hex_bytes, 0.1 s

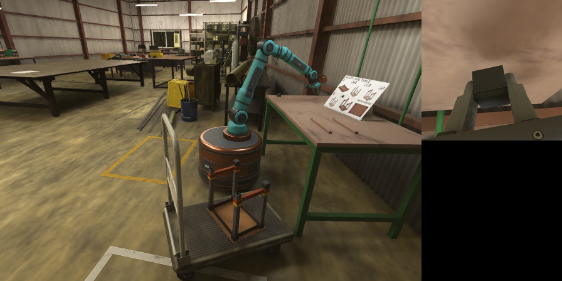R 1043 426 2121, 52 83 19, -34 0 94, 33. Base. Camera 1214, 0 40 91, 100 -1 0

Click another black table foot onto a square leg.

88A76B78784C7DD83EFFF800800800
